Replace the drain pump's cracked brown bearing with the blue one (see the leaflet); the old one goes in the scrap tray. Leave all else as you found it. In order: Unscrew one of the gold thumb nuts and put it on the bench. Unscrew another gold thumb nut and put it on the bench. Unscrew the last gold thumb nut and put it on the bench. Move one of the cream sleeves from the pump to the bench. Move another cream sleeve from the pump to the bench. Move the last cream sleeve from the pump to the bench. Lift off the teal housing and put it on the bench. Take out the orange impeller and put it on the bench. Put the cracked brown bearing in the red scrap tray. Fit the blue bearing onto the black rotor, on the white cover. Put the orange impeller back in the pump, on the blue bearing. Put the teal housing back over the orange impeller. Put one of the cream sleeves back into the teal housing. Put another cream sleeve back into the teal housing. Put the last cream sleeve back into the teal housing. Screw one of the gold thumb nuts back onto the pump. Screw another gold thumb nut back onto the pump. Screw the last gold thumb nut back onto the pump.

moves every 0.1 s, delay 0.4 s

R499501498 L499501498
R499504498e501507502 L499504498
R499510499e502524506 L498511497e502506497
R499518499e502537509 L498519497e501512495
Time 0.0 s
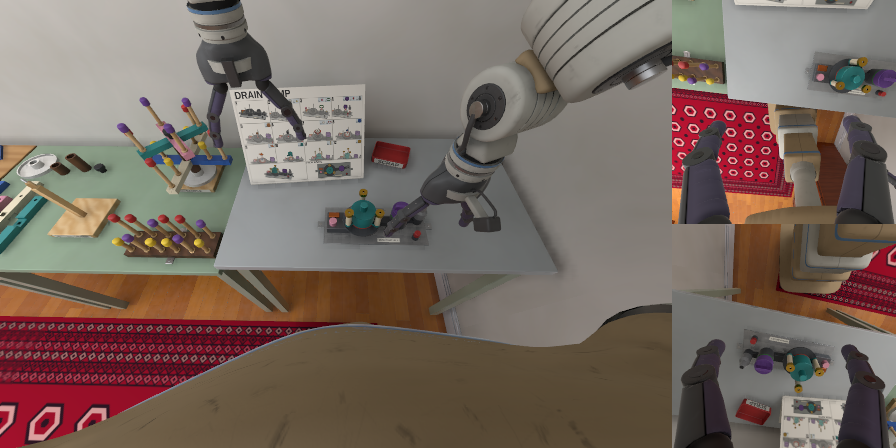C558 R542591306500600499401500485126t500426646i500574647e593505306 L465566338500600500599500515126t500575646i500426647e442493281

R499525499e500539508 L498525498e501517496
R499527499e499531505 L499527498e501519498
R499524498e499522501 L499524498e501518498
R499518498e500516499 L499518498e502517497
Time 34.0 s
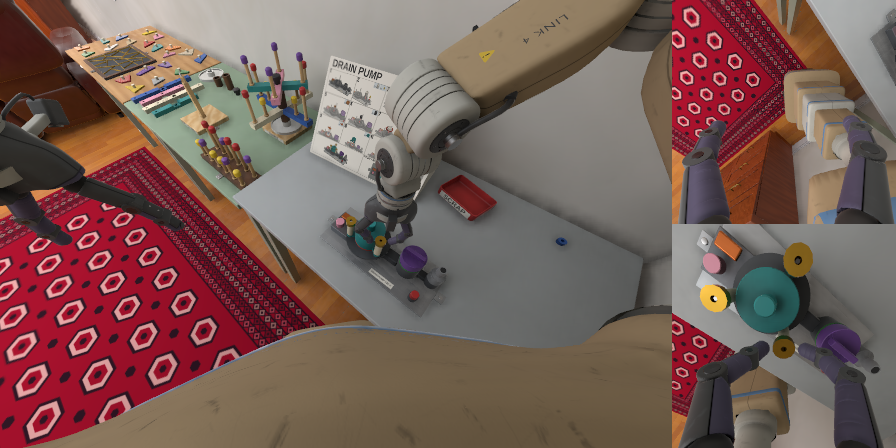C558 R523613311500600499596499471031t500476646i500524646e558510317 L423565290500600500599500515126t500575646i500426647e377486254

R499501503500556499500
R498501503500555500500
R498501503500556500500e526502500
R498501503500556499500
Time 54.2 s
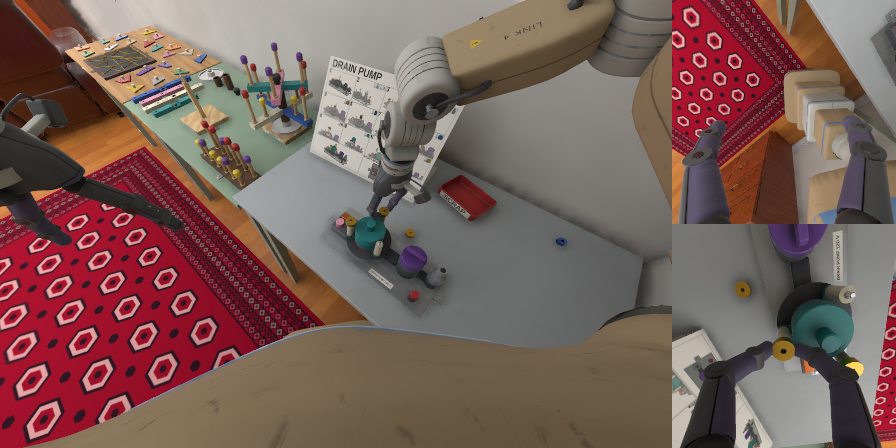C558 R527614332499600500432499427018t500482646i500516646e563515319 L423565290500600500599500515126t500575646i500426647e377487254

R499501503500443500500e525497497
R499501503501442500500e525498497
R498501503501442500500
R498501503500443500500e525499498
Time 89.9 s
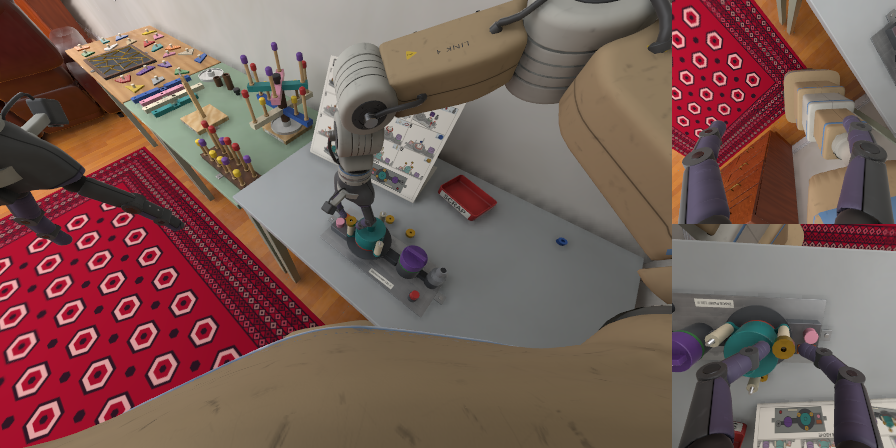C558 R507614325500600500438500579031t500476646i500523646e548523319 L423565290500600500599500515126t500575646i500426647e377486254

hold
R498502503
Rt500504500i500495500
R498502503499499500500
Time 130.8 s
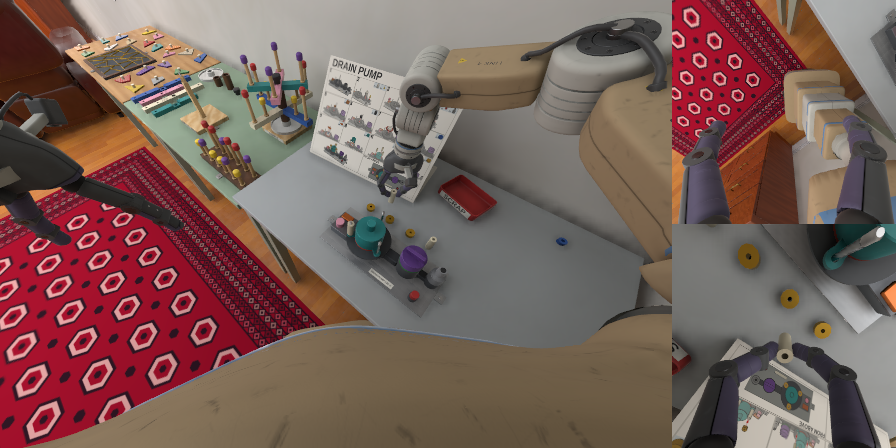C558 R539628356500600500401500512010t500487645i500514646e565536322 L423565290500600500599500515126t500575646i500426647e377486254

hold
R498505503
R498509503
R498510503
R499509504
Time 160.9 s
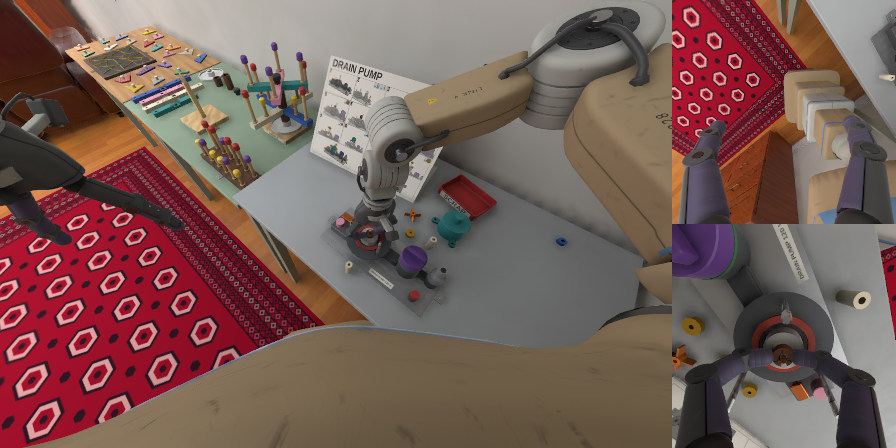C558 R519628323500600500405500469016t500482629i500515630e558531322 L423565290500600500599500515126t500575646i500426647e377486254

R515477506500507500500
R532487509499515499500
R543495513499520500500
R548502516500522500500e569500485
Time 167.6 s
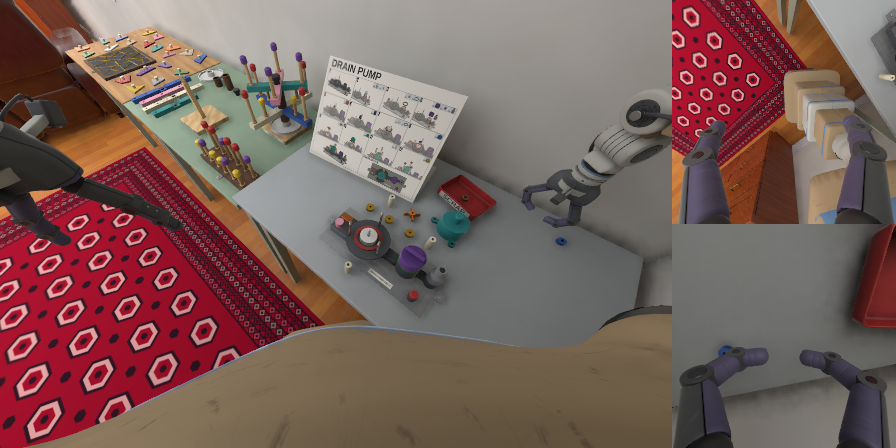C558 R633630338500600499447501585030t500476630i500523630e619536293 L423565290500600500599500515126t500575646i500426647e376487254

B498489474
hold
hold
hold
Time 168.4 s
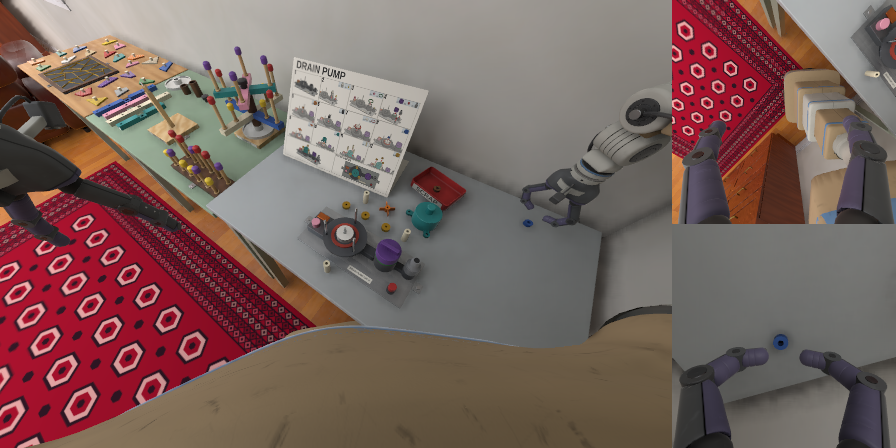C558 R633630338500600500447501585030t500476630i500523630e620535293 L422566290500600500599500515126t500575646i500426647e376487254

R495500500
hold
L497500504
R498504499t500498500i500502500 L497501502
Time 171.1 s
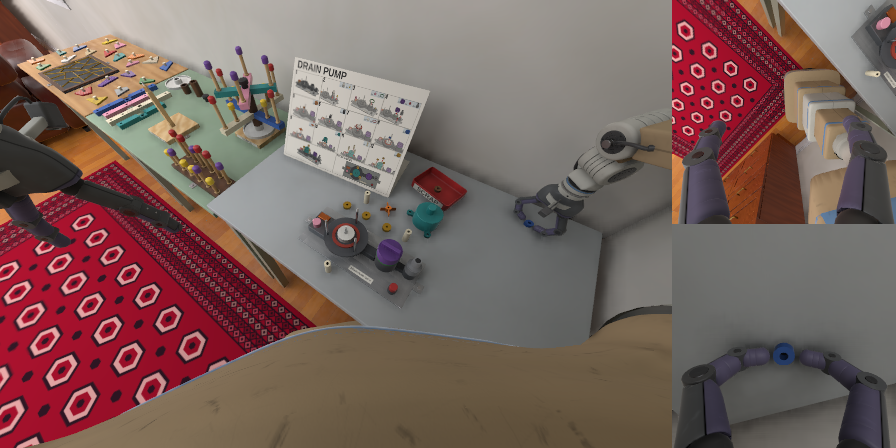C558 R636643339500600501448500585025t500480630i500521630e617543295 L422566290500600500599500515126t500575646i500426647e375487254

Ri500495500
Ri500495500
R496500498i500495500
R496497498t500502500i500499500
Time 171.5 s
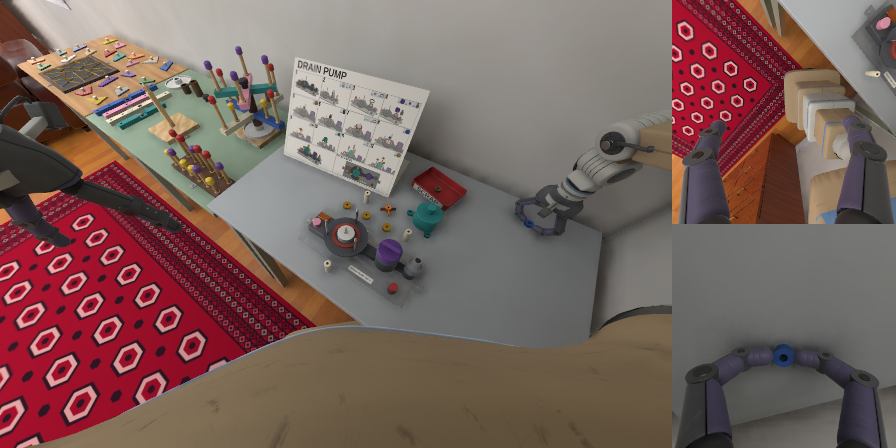C558 R636643339500600501448500585020t500479630i500517630e617543295 L422566290500600500599500515126t500575646i500426647e375487254

R495494498t500505499i500498498
R491489498500499500500t500507498i500495497
R485486498499496500500t500507497i500492495
R474483497499492500500t500505498
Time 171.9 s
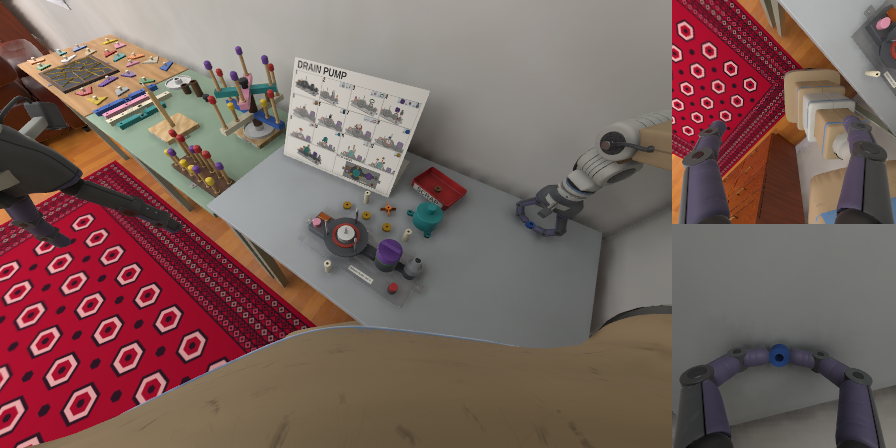C558 R636643339500600501448500585018t500477630i500512631e617542295 L422566290500600500599500515126t500575646i500426647e375487254

R462482495500488500500t500506498i500491496
R454483494500485500500
R449484493499484501500
R448486493498484501500
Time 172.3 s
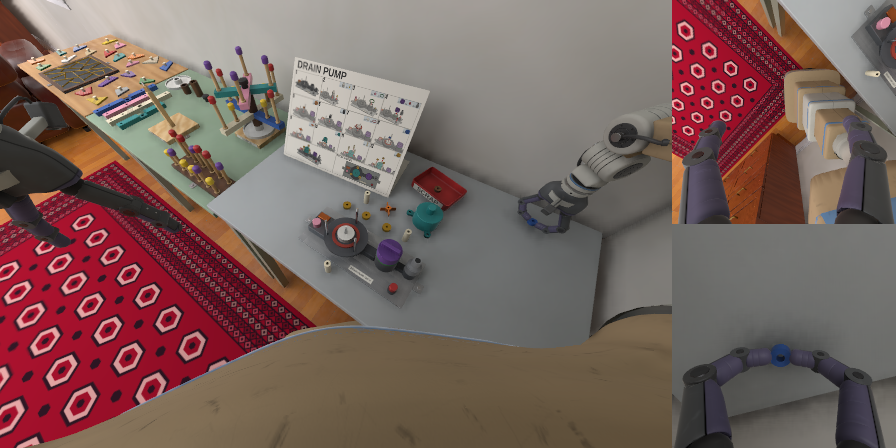C558 R633638338501600501444500583015t500480629i500513630e619538292 L422566290500600500599500515126t500575646i500426647e375487254

R448487494499483500500
R448487494499483500500
R447487495499483501500
R448488495499483501500
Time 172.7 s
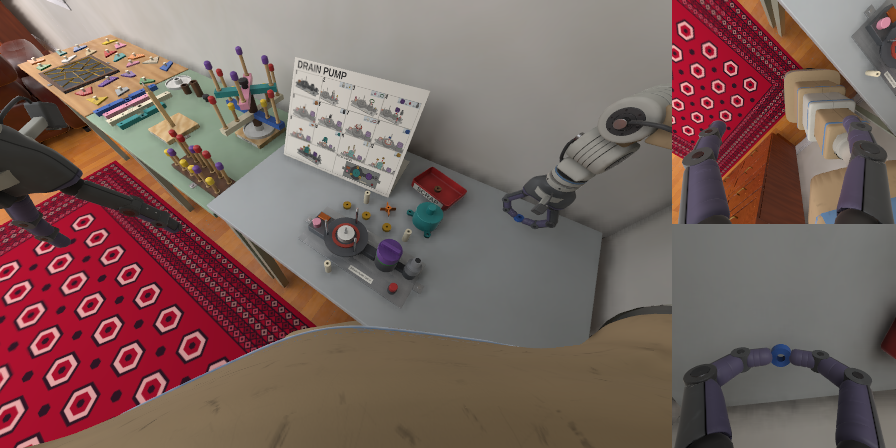C558 R614630335501600502427499568015t500481630i500513631e620535291 L422566290500600500599500515126t500575646i500426647e375487254

R447488494499482500500e495493505
R448489495499483500500e494489506
R447489495499483500500e491490508
R448490494499483500500e488488508
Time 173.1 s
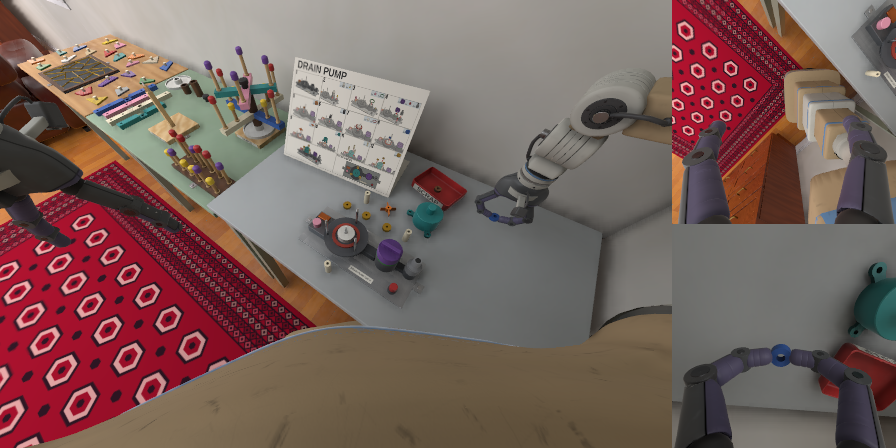C558 R593624332501600502412500547015t500481630i500513631e616533297 L423566290500600500599500515126t500575646i500426647e376487254

R448490494499482501500e487485507
R448491494499482501500
R449491496499483500500
R448493495499483500500
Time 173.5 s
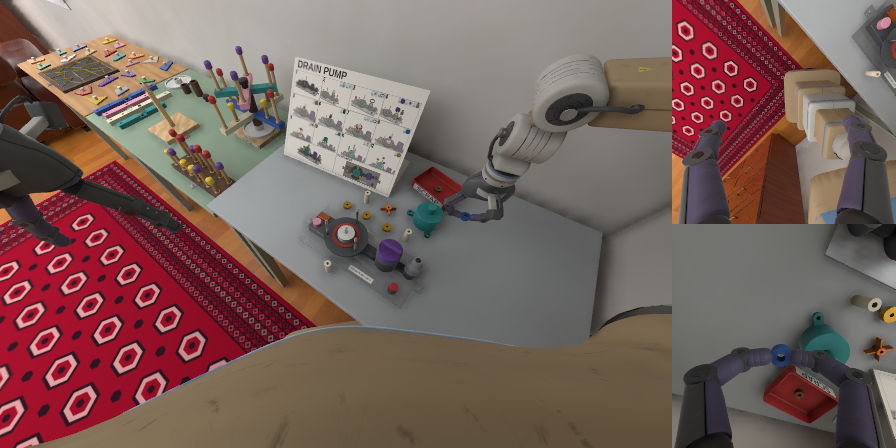C558 R571619329501600502403501523015t500481630i500513631e603526308 L423566290500600500599500515126t500575646i500426647e376487254

R448494496500483500500
R450496496500483500500
R455499497499484500500
R466503498499488500500e496500501
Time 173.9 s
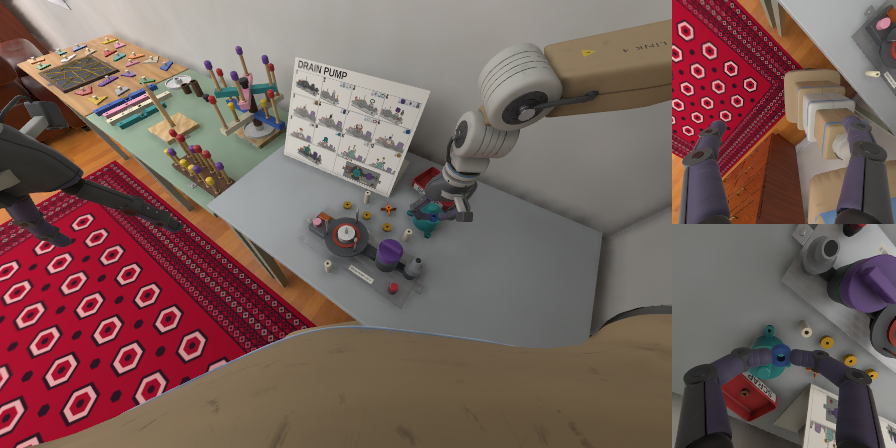C558 R549614325501600501400501497015t500481630i500513631e585521316 L423566290500600500599500515126t500575646i500426647e376487254

R477506500500492501500e505501499
R489505501
R496503502
hold
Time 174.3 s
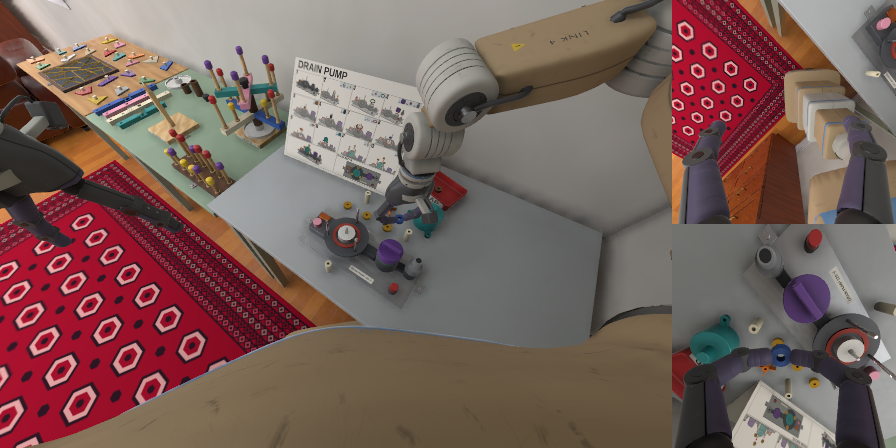C558 R529612322501600500404501473015t500481630i500513631e568521320 L423566290500600500599500515126t500575646i500426647e377487254

hold
L497501503 B500500501
B502505511
B504511525
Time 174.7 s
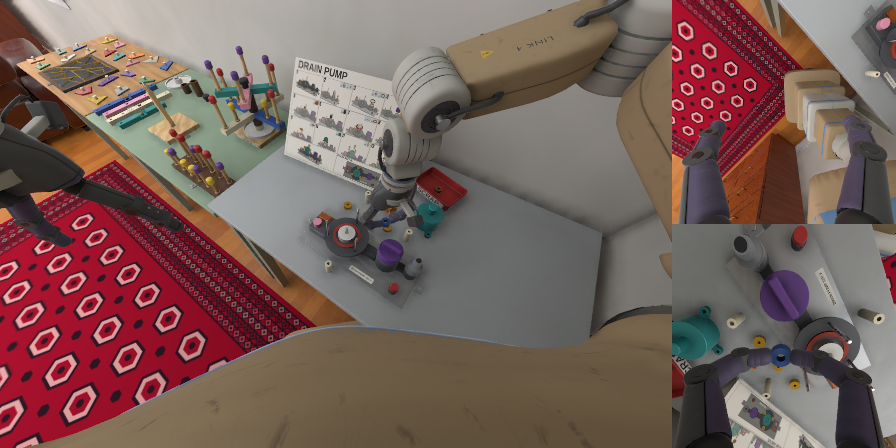C558 R525614322500600501405500468015t500481630i500513631e566521320 L423566290500600500599500515126t500575646i500426647e376487254

B506515534
B505513531
B503507516
hold
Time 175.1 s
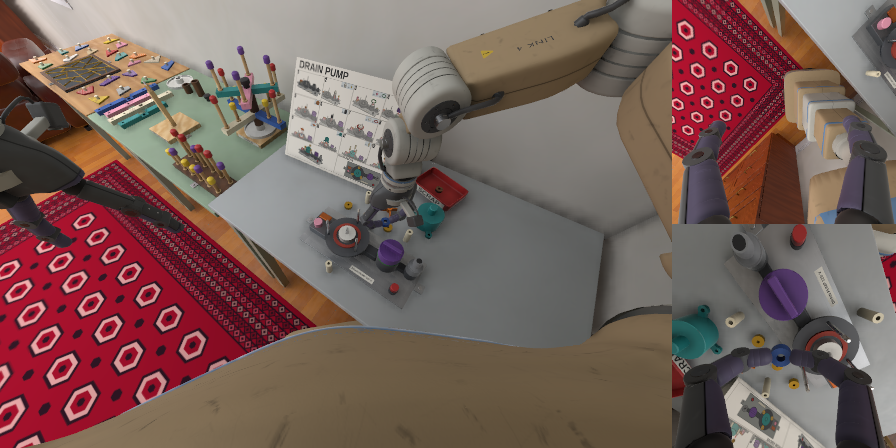C558 R525614322499600501405500469015t500481630i500513631e563521322 L423566290499600500599501515126t500575646i500426647e374487253

R504502502500500500500
hold
hold
hold
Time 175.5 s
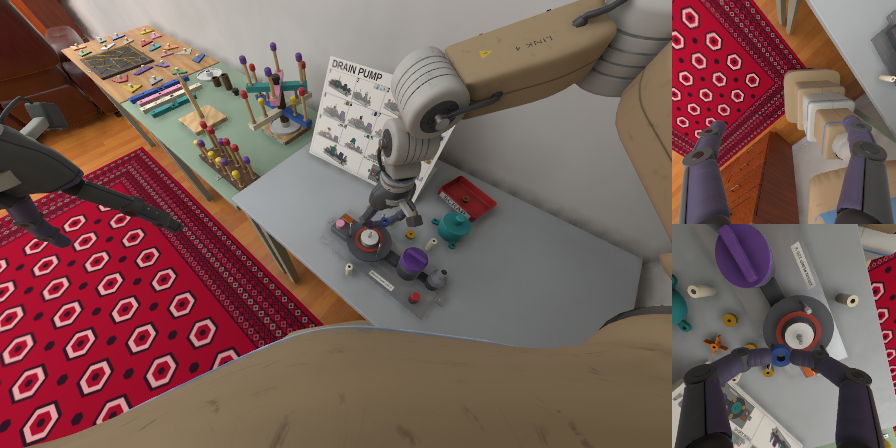C558 R526614322500600501405500469015t500481630i500513631e569521320 L424566290500600500599500515126t500575646i500426647e379487254

hold
hold
hold
R491500500 L497501502
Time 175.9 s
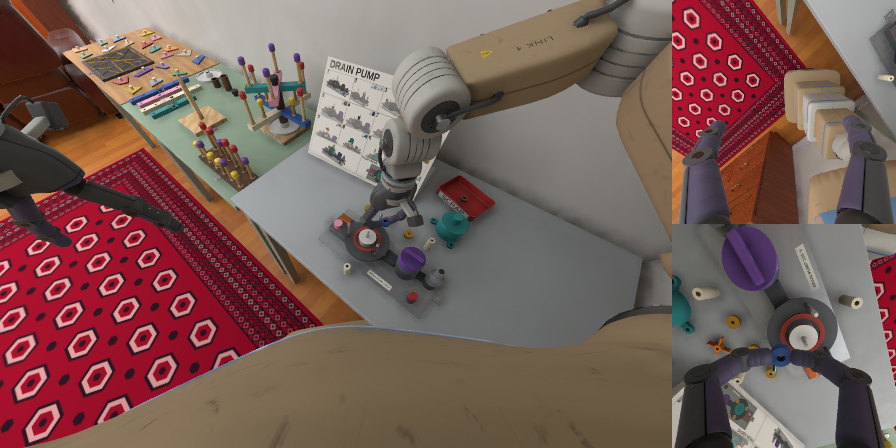C558 R525614322500600501405500468015t500481630i500513631e565521320 L423566290500600500599500515126t500575646i500426647e376487254

R483500500
R479502502499500500500
R479506503 L497501503
R487509503
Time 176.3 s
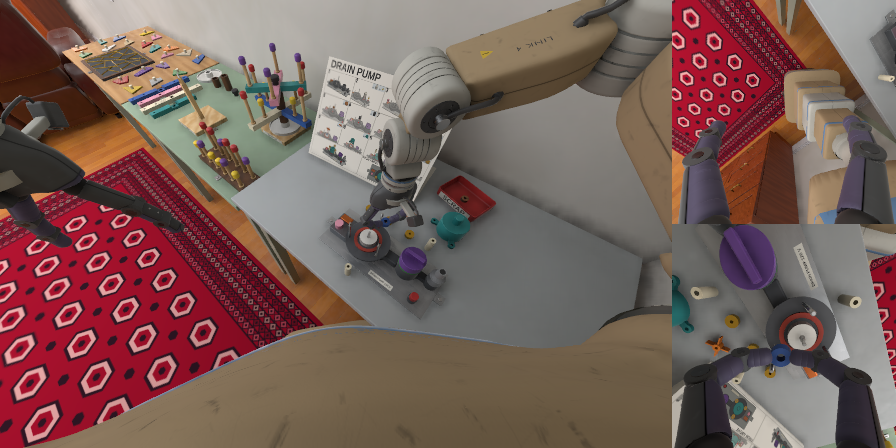C558 R525614322500600501405500469015t500481630i500513631e565521320 L423566290500600500599500515126t500575646i500426647e376487254

R496510502
R499507503
hold
hold
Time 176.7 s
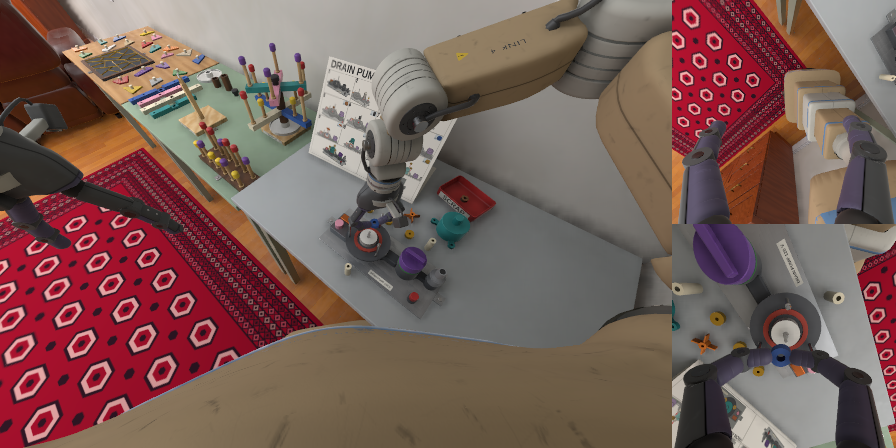C558 R518615321500600500405500469015t500481630i500513631e559523321 L423566289500600500599500515126t500575646i500426647e376487254

hold
hold
hold
R498502504
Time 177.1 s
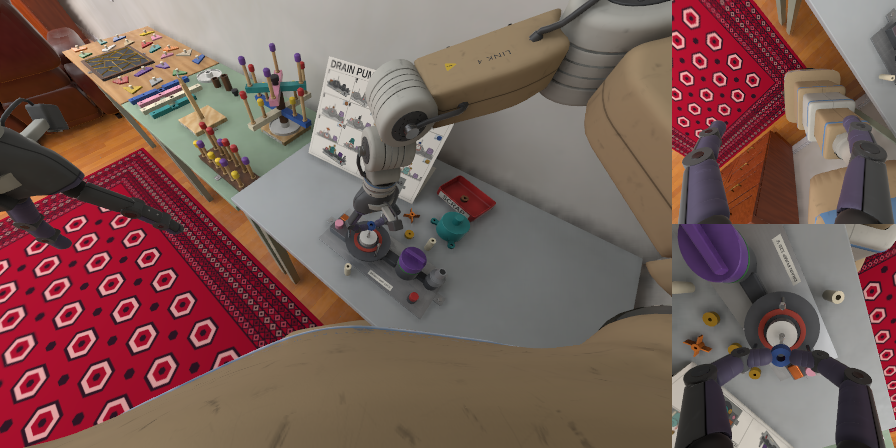C558 R517617321500600500405500469015t500481630i500513631e558524321 L423566289500600500599500515126t500575646i500426647e376487254

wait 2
R498502503
hold
R498502503
R498506503
R498511503
R499513503
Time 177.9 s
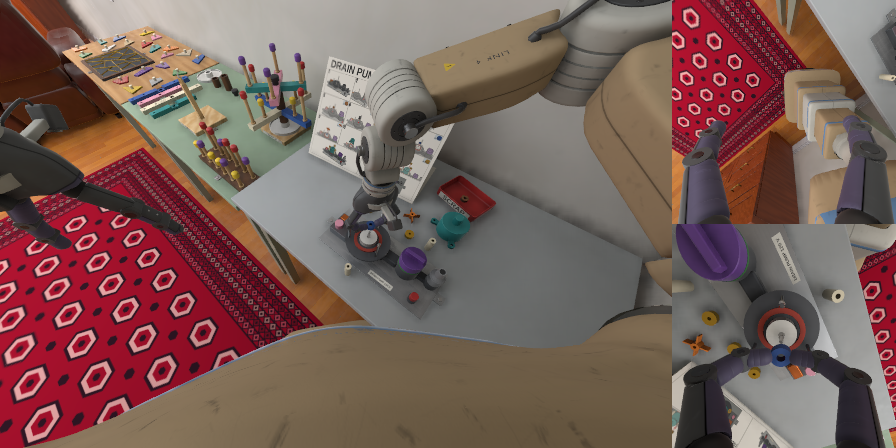C558 R517617321500600500405500469015t500481630i500513631e558524321 L423566289500600500599500515126t500575646i500426647e376487254

R499513503
R499512503
R498510503
R498509503
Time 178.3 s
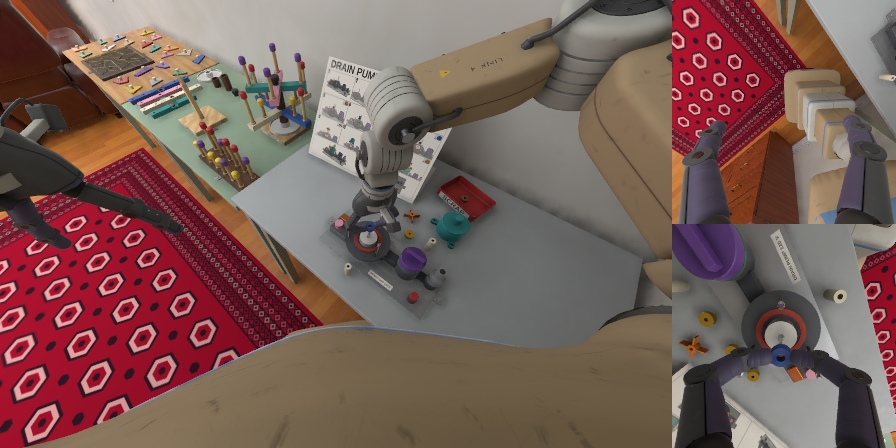C558 R517620321500600500405500468015t500481630i500513631e558526321 L423566289500600500599500515126t500575646i500426647e376487254

R498509502
R498507502
hold
hold
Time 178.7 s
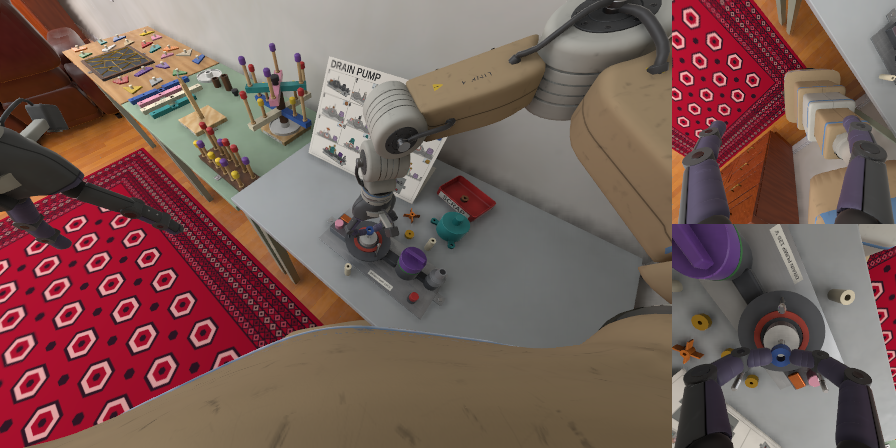C558 R517624322500600500405500469015t500481630i500513631e557529322 L423566289500600500599500515126t500575646i500426647e376487254

hold
R499507503
R499512503
R498511503
R498509503
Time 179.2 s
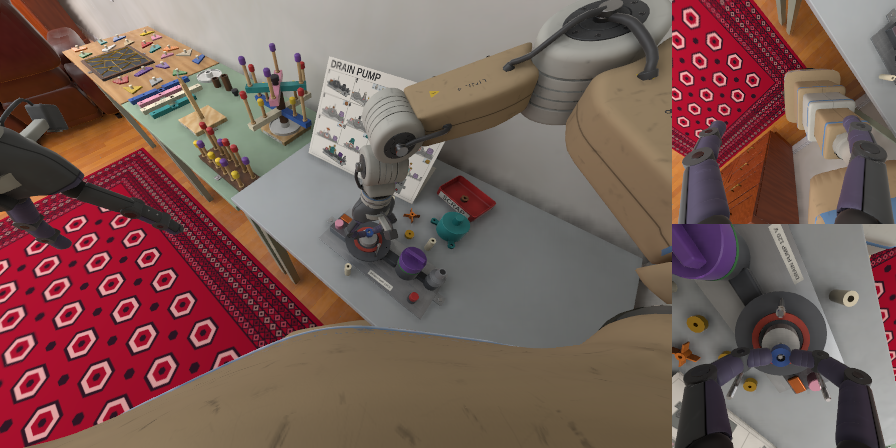C558 R517625321500600500405500469015t500481630i500513631e557530322 L423566289500600500599500515126t500575646i500426647e376487254

hold
hold
hold
R499502503500498499500t500503499i500495498
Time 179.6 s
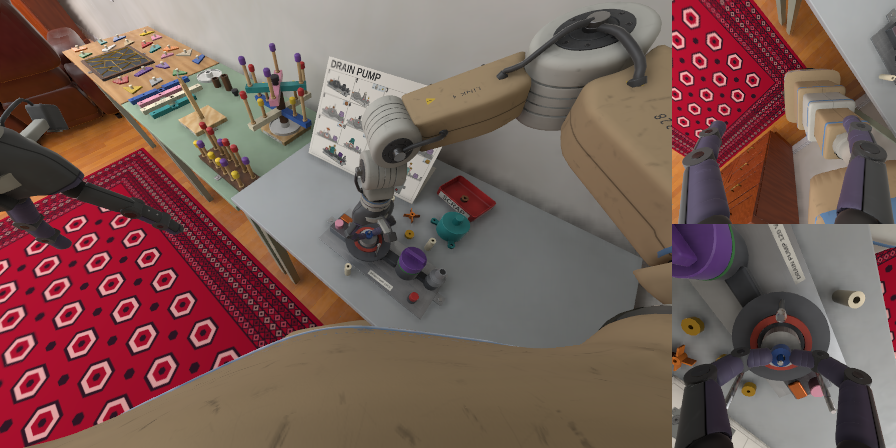C558 R517628321500600500405500469015t500481630i500513631e557533322 L423566289500600500599500515126t500575646i500426647e376487254

R499502503500497499500t500500499i500499500
Rt500498500i500502500
R498500502t500496500i500504500
R498494502t500493500i500511500
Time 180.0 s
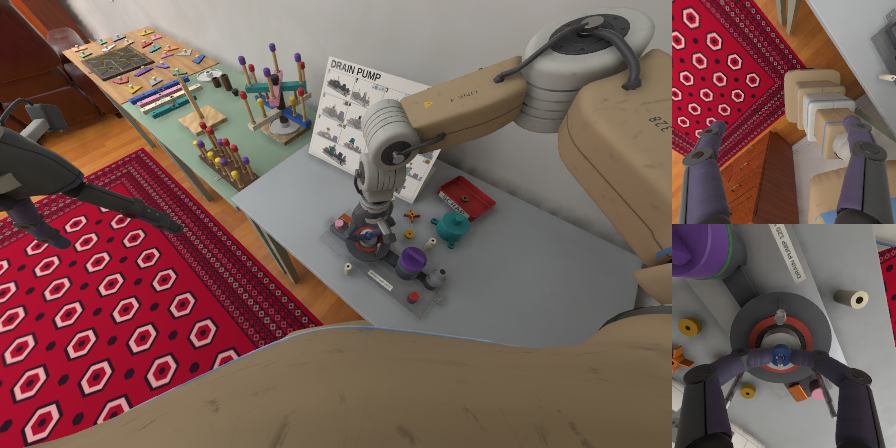C558 R517629322500600500405500467015t500481630i500513631e557533322 L423566289500600500599500515126t500575646i500426647e376487254

R498488503
R499482503t500499500i500506500e527483499
R498478503t500503500e527479498
R498478503
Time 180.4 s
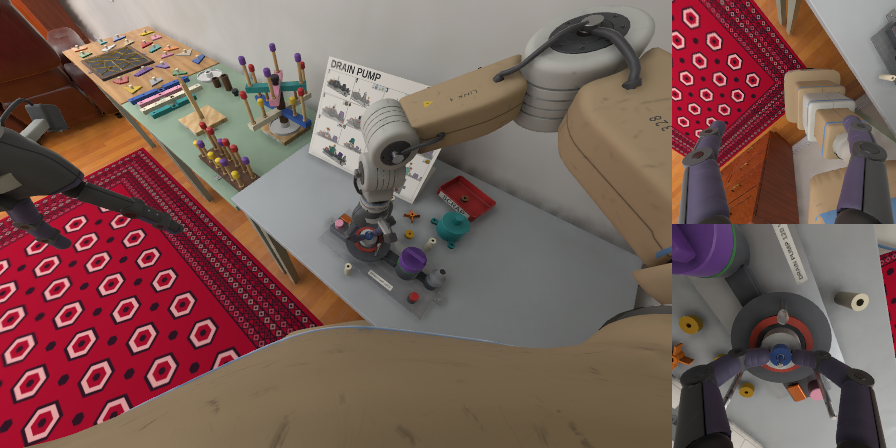C558 R517628321500600500406500466024t500476630i500517631e557532322 L423566289500600500599500515126t500575646i500426647e376487254

R498480503
R498488503499501500500
R498495503499502500500
R498499503
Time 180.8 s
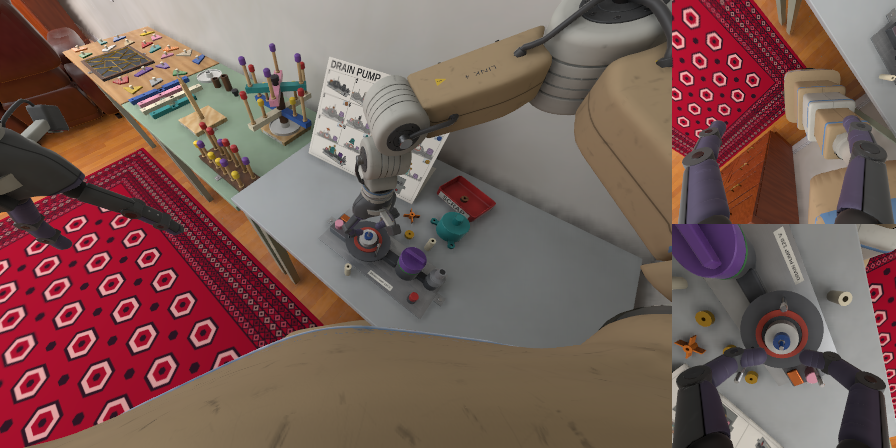C558 R517618321500600500406500466030t500476630i500523631e558525321 L423566289500600500599500515126t500575646i500426647e376487254

hold
hold
Rt500498502i500502502
Rt500488510i500512510
